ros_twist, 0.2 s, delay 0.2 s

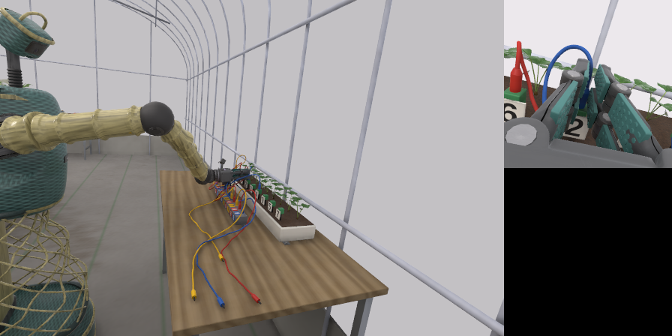R 1022 -109 148, 100 -5 6, -5 -100 0, 10. Base. Camera 486 -1358 498, 40 89 -23, 92 -39 10

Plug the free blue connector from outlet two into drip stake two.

twist: {linear: {x: 0.000, y: 0.000, z: 0.000}, angular: {x: -0.01, y: 0.00, z: 0.03}}
gripper: {position: 0.024}
cmd_vel: {linear: {x: 0.000, y: 0.000}, angular: {z: 0.00}}
